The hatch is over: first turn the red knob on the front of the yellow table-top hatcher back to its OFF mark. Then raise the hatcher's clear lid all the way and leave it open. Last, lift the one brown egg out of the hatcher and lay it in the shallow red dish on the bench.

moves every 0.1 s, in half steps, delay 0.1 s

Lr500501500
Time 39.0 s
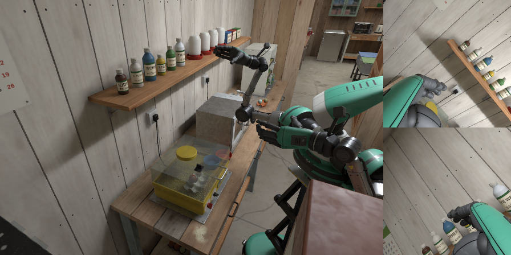C531 R538564522422498437444457570096t515488623i521606624m504606625r487607622l472604602e580658554 L570593413491509599599489510096t515512623i521394624m504394625r487393622l472396602e636657337

L496514502499498503500t500494501i500506501m500506500r500506500l500504502
L491536504499494503500t500489501i500511501m500512500r500512500l500509504
L484560508498490505500t500489501i500512501m500512500r500512500
L476578509497486508500t500488500i500512500m500512500r500512500l500504502
L468596513495484509500t500488500i500511500m500512500r500512500l501505503
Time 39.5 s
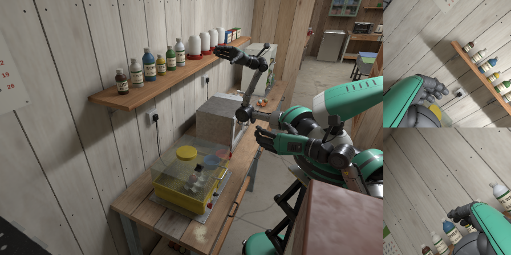C531 R538564522422498437444457570096t515488623i521606624m504606625r487607622l472604602e580658554 L567604414484510598598493517077t515499624i521408626m504407625r488407622l472404606e641664336

L463612515494482510500t500488500i500511500m500512500r500512500l501510503
L459620517489480510500t500487500i500511500m500512500r500512500l500515503
L458622520486480509500t500489500i500511500m500512500r500511500l500515501
L459620522485482505500t500498500i500501500m500501500r500505500l500508500
L458620524482482504500t501488498i500507499m500503499r500504500l500505500
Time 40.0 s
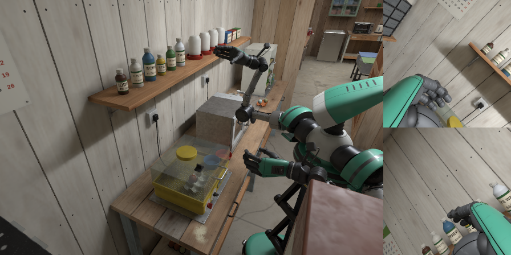C531 R538564522422498437444457570096t515488623i521606624m504606625r487607622l472604602e580658554 L556635419467517593594503533044t515483624i521424626m504424625r488424622l473422609e650675336

L457618525480480505500t500499500i500503500m500502500l500502500
L456616528478478504500t500497500m500504500
L456616530475476503500t500492499i500505499m500504500
L458616533473472504500t500501500i500501500m499500500
L463618538472468507500t500502500i500499500m500501500e484584574
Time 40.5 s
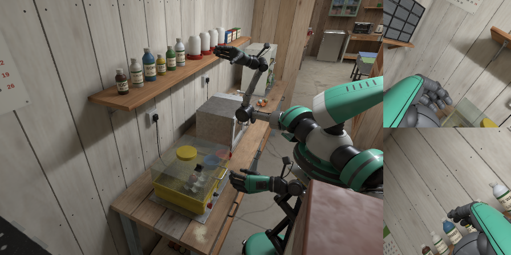C531 R538564522422499437444457570096t515488623i521606624m504606625r487607622l472604602e580658554 L544666426449533580586515548031t516475624i521430625m504427625r488426622l473424609e646693348

L471620541471464509500m500499500e494586585
L481622544471462509500e506584597
L488622545470462512500e518580602
L496622546470464512500e524568602
L500624547470466512500e524554597
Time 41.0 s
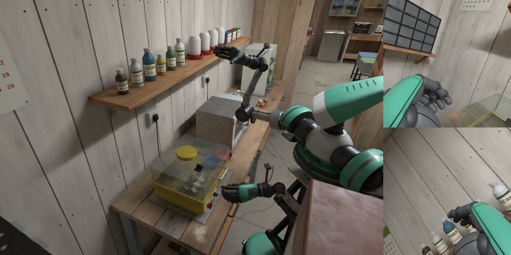C531 R538564522422498437444457570096t515488623i521606624m504606625r487607622l472604602e580658554 L539698436425544550565537566038t515480624i521427625m504426625r488426622l473424609e648713371

L501620544471468514500e518538589
L500616542472470516500m500501500e505526580
L498604537476476516500
L496586529480480514500
L496566520485486510500
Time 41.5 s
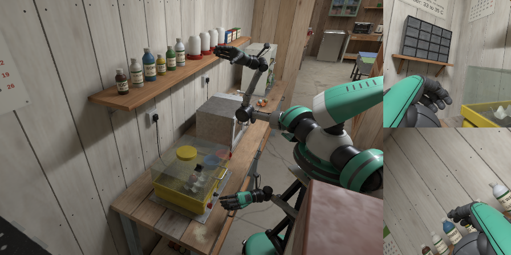C531 R538564522422498437444457570096t515488623i521606624m504606625r487607622l472604602e580658554 L538726446411541520542559569038t515480624i521427625m504427625r488426622l473424609e649720391

L500550513488490508500
R502498499 L499530507494494505500
L501512502
hold
hold
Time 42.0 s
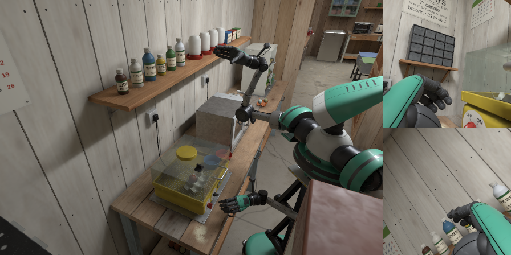C531 R538564522422498437444457570096t515488623i521606624m504606625r487607622l472604602e580658554 L538734448408538513536564567038t515480624i521427625m504427625r488426622l473424609e647720396

L497500499r500501500
L492506502t500496500i500505500m500505500r500505500l500505500
L485510505
L477516507i500505500m500505500r500505500l500505500
L470518507t500497500
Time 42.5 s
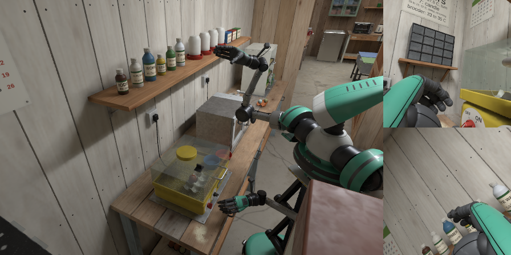C531 R538564522422498437444457570096t515488623i521606624m504606625r487607622l472604602e580658554 L535736448408538513537564567030t515476624i521432625m504432625r488431622l473429609e645719398

L464520508t500497500i500502500
L463520506t500489498i500506499m500503499
L468518507t500501500i500501500m500499500e467486518
L473512504t500494499i500503499m500502500e468486513
L479508503t499504501i500497500m500499500e473486508
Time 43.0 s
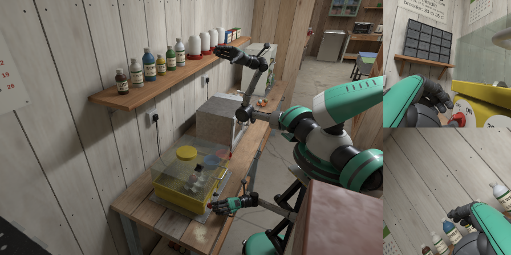C531 R538564522422498437444457570096t515488623i521606624m504606625r487607622l472604602e580658554 L526741450408538513536564567022t515472623i521435625m504433625r488432622l473430609e637716404

L487506502e480490505
L494502501i500497501m500499500e487494502
hold
hold
hold
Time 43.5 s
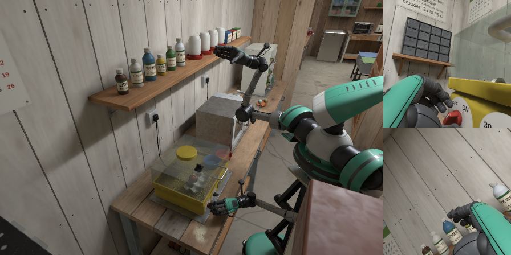C531 R538564522422498437444457570096t515488623i521606624m504606625r487607622l472604602e580658554 L524741450409538513537564567025t515474624i521433626m504433625r488432622l473430609e634714404

Lt500496500i500506500m500504500r500505500l500505500
hold
Lt500496500i500506499m500504500r500505500l500505500
Lt500496500i500506499m500504500r500505500l500505500
Li500505500m500504500r500505500l500505500
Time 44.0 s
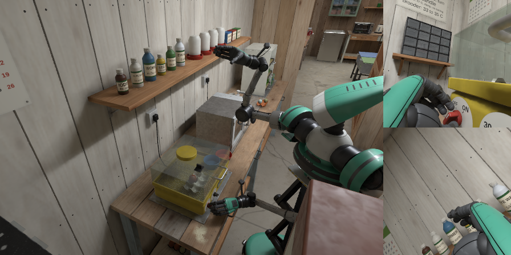C531 R538564522422498437444457570096t515488623i521606624m504606625r487607622l472604602e580658554 L524742450409538513537564567015t515469624i521440625m504438625r488438622l472436609e634714404

Lt500496500m500504500r500505500l500505500
Lt500496500i500504500m500504500r500505500l500505500
Lt500496500i500505500m500504500r500505500l500505500
Lt500501500i500505500m500504500r500505500l500506500
Li500506500m500504500r500505500l500505500
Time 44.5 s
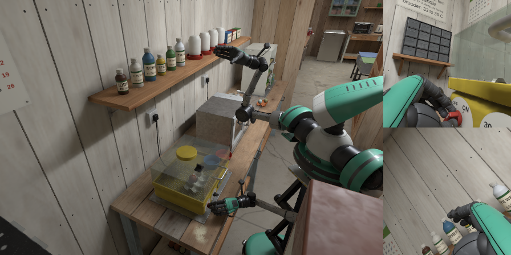C531 R538563522422498437444457570096t515488623i521606624m504606625r487607622l472604602e580658554 L524741450409538513537564567007t515466625i521444626m504444625r488446622l472444609e634714404

L498500501i500501499m500505500
Lt500493498i500505498m500501499r500504500l500504500
Lt502481494i499511495m500503498
Lt503471488i498517493m501506496
L498500501504500498500t504469487i498519492m501508496
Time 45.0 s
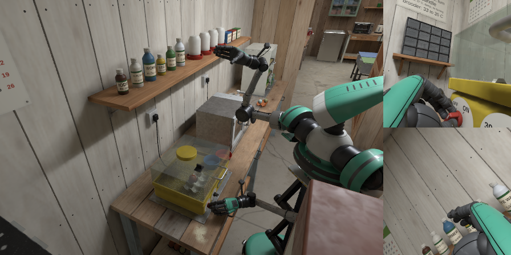C531 R538564522422498437444457570096t515488623i521606624m504606625r487607622l472604602e580658554 L524741450409538513537564567004t515465624i520445626m504445625r488451622l472449609e634714404

L497498499512500492500i499521491e495498489
L496498497521500488500t504471487e490496478
L495496498530500484500e488494475
L496498495537500480500
L496498495542500478500
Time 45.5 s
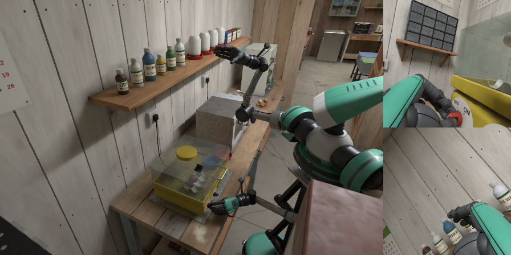C531 R538563521422498437444457570096t515488623i521606624m504606625r487607622l472604602e580658554 L524741450413544521542545579004t515464624i521445626m505445625r488452622l472450609e633714400

L496498495544502477500
L496500495545502474500
L496500495547502473500e507504488
L496500495548500475500
L496502495546500476500
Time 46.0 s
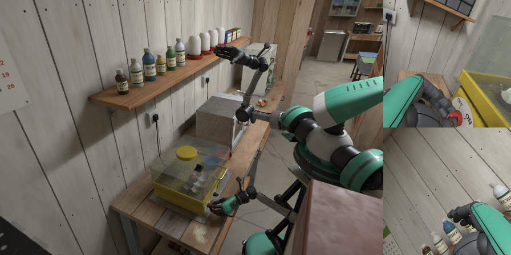C531 R538563521422498437444457570096t515488623i521606624m504606625r487607622l472604602e580658554 L524741449424550541547499588004t515464624i520445626m505445625r488452622l472450609e636715397

L496502497546500476500
L496502497546502476500e498498487
L496504497546502476500
L496504497545502474500
L497504499545502474500
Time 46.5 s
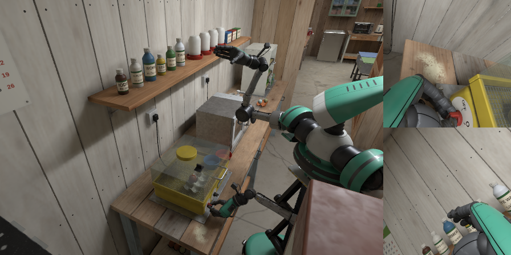C531 R538563521422498437444457570096t515488623i521606624m504606625r487607622l472604602e580658554 L523741448434544561542454578004t515464624i521445627m505445625r488452622l472450609e637715394

L497504499542500478500
L498504501537500480500
L498504501532502483500e493496490
L499504503525502488500
L500502504516500492500
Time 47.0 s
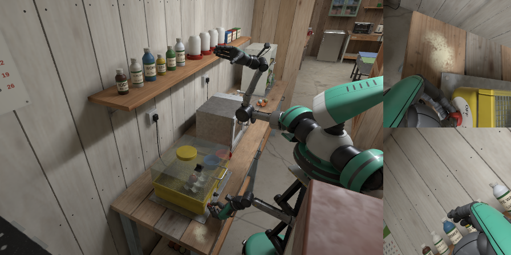C531 R538563521422498437444457570096t515488623i521606624m504606625r487607622l472604602e580658554 L523741448441533574532426559004t514464624i521445626m505444625r488452622l472450609e636715392

hold
L501502506504502498500
hold
hold
Lt506471487m500510495
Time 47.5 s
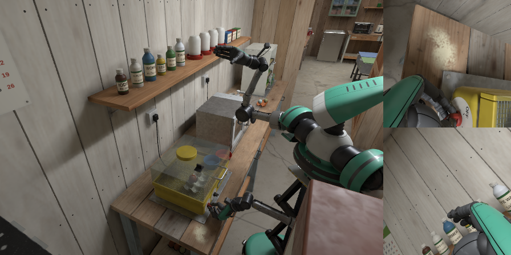C531 R538563521422498437444457570096t515488623i521606624m504606625r487607622l472604602e580658554 L523741448441532574530423557004t513464624i521446626m505444625r488452622l472450609e636715393

R494508496503502501500t500505501i500495501m500494500r500495500l500496502 Lt503485495i499510496m500505498
R483524484505508502500t500511501i500489501m500489500r500489500l500492504 Lt500499500i500499500m501500500
R467540469508512503500t500511501i500488501m500488500r500488500l500492504 L503502505t500501500m500499500r500499500l500499500
R457554456512516503500t500512500i500488500m500488500r500488500 Lt500501500i500498500m500498500r500498500l500498500
R448568447516520506500t500512500i500489500m500488500r500488500l501494503 L502502504t500502500i500498500m500498500r500497500l500497500
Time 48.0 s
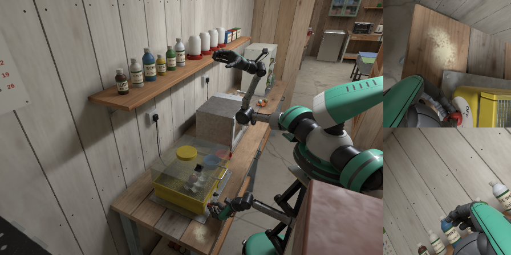C531 R532571516418501443450451572077t515500624i521592626m504593625r488594622l472596606e580664553 L523741448442532575531423556008t514466624i521444627m505442626r488451622l472449609e636715392

R443580441519524507500t500512500i500489500m500488500r500488500l501490503 L504500503t500503500i500497500m500498500r500496500l500496500
R440590435520524506500t500513500i500489500m500488500r500488500l500486502 L508498498t501507500i500487500m500492499r500486501l500488500
R444594434521524508500t500512500i500489500m500488500r500488500l500485501e514548491 L515496490t501511500i499484498m499491498r500483501l500481500
R452598436521524508500t500505500i500498500m500497500r500495500l500492500e516546492 L521494479i500487499m499486499r500487500l500486500e515502471
R462604438523524507500t500506499i500496499m500498499r500494500l500494500e516546488 L527488469i500495499m499493500r500492499l501491500e520498457
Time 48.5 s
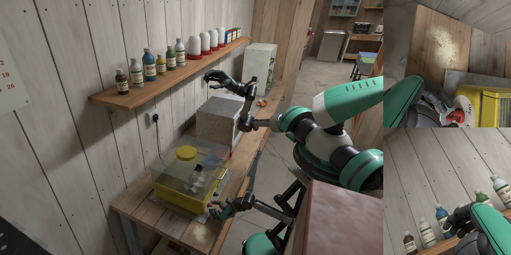C531 R518595501407504463469436570043t515518624i521576626m504576625r488576622l472578609e583678551 L526741446442532575531423556031t514476624i521428625m504431625r488434623l472431610e639716390

R473608438522524505500t500499500i500497500m500498500r500498500l500499500e515546484 L532482456498502501500m500497501r500494499l500495500e525498450
R482612440522524505500t500503500i500495500m500495500r500497500l500497500e516544483 L533478444500504500500i500501500m500502500
R497614444525524506500t500507499i500496500m500498500e519544484 L530474433500506500500t501500500i500501500
R510614447527522505500t501521496i500490498m500495499e523542487 L523470427500506500500m500501500
R523614451524520504500t500501500i500499500m500499500e524540491 L517474430500506500500
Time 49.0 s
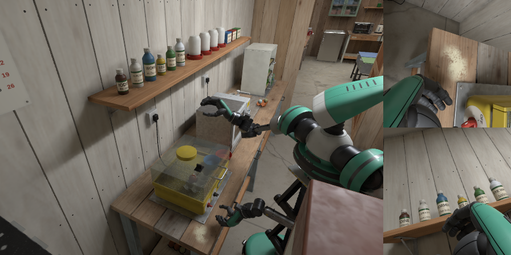C531 R515625486401505484487420559030t515527623i521570625m504573625r488573622l472575609e588689547 L534735431444532577532424556034t515478624i521428625m504429625r487428622l472426610e646714376

R537612456523518502500t500495501i500502500e527538492 L510476438500506500500
R545610461523518502500i500505501e531536494 L505480449500506500500
R553608466522516500500e534534497 L502484462
R560606472524516500500e536530501 L502490477500502500500
R565606478523514498500e538530502
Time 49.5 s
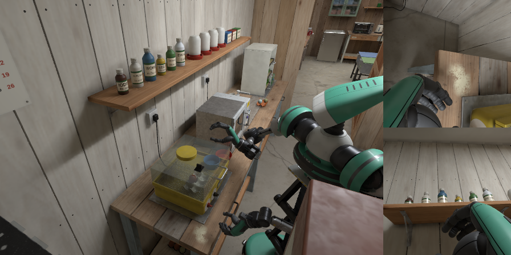C531 R527654476400505500496409542035t515522624i521572625m504572625r488573622l472575609e597699546 L535731419447532579534423554034t515478624i521428625m504429625r487428622l472426610e649711367

R567604483522514496500e540528505 L499498498
R568606490522512496500e542524504
R568606494522512496500e543522506
R565606498523514493500e542520504
R560606500523514493500
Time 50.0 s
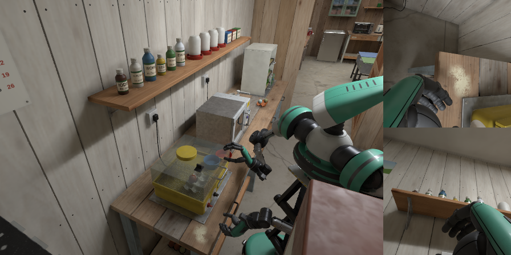C531 R546681474401507512496403523035t515522624i521572625m504572625r488573622l472575609e608705547 L535730419447532579534423554034t515478624i521428625m504429625r487428622l472426610e649711367

R555604503523512493500
R545596507522510494500
R535582508518510496500e547520497
R524566509513508496500e542518495
R517550507509506496500
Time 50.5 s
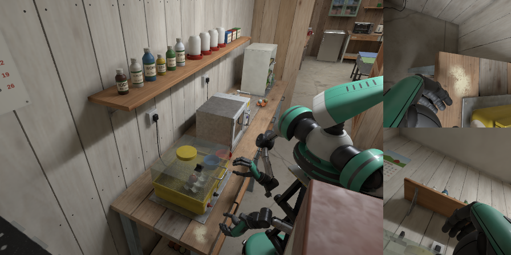C531 R557705476403508522493400507035t515522624i521572625m504572625r488573622l472575609e619710547 L535731419447532579534423554034t515478624i521428625m504429625r487428622l472426610e649711367

R509530505505502497500
R503514501
R500504500
hold
hold
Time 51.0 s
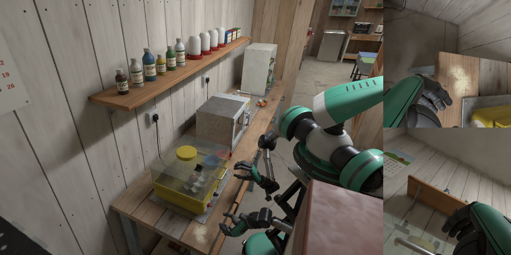C531 R558709476403508523492400504035t515522624i521572625m504572625r488573622l472575609e620710547 L535730419447532579534423554034t515478624i521428625m504429625r487428622l472426610e649711367

R490502498i500499500m500499500r500496500l500496500
R479504497t500508499i500496500m500498500
R465506497t500502500i500498500r500498500l500499500
R459508497t500505500i500498500r500499500l500499500
R453510500t501514497i500492498m500495499
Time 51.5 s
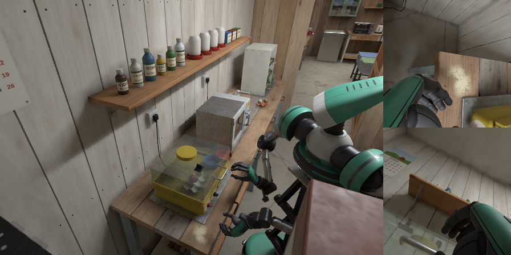C531 R552710476403508523492400504029t515526624i521570625m504570625r488570622l472572609e618711545 L535730419447532579534423554034t515478624i521428625m504429625r487428622l472426610e649711367

R453508503t500501500i500499500m500499500
R458506505t501508498i500494499m500497499
R464504504t499492502i500503501m500501501
R475504503
R484500503t499492502
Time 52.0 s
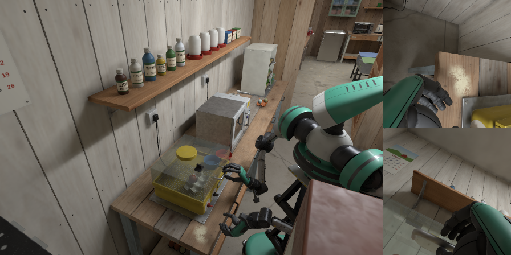C531 R542712476403508523492400504024t515529624i521567625m504568625r488569622l472571609e615711543 L535730419447532579534423554034t515478624i521428625m504429625r487428622l472426610e649711367

R492500502t500496500
Rt500499500
hold
hold
Rt500505500i500495500m500494500r500495500l500495500
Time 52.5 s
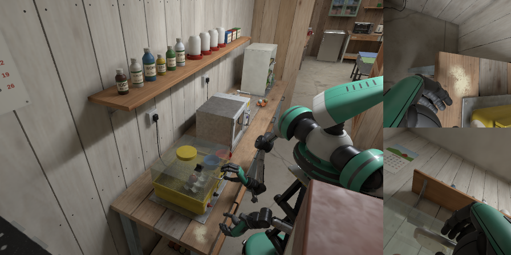C531 R541712477403508523492400504028t515525624i521568625m504569626r488569622l472571609e614710543 L535730419447532579534423554034t515478624i521428625m504429625r487428622l472426610e649711367

hold
Rt500505500i500495500m500494500r500495500l500495500
Rt500504500i500495500m500494500r500495500l500494500
Rt500504500i500495500m500494500r500495500l500494500
Rt500504500i500495500m500494500r500495500l500494500
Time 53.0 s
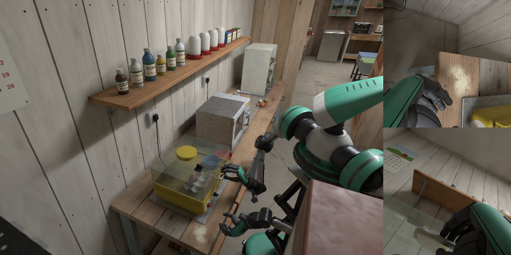C531 R541712477403509523492400504013t515532624i521560625m504559626r488561622l472562609e614710543 L535730419447532579534423554034t515478624i521428625m504429625r487428622l472426610e649711367

Rt500505500i500495500m500494500r500495500l500494500
Rt500505500i500495500m500494500r500495500l500494500
Rt500505500i500495500m500494500r500494500l501494500
Rt500505500i500494500m500496499r500494500
R498490501t501507497i500497498r500493500l501498499
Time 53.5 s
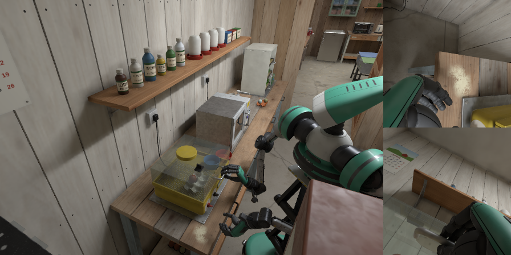C531 R541712477403508523492400504000t515537625i521553626m504551626r488553622l472555610e614710543 L535730419447532579534423554034t515478624i521428625m504429625r487428622l472426610e649711367

R496478502499502498500t502515494i499494496m500498497l501497499
R494458505498502496500t503523490i499492495m500497497l500498499
R492440506496500495500i499495497
R486424509494500492500t502520492i500494498e483480521
R481408511493500490500
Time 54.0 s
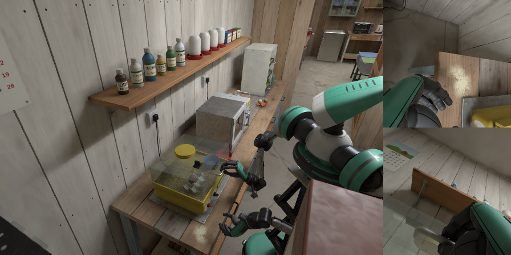C531 R538701478404514523487401506000t515540623i520551624m504548623r488548622l472555609e612708547 L535731419447532579534423554034t515478624i521428625m504429625r487428622l472426610e649711367

R473396517493500490500t502518493l501497499
R466392521492500488500
R460394523492500488500i499493497
R454396529492500488500e464470513
R448398531492500488500e460466510
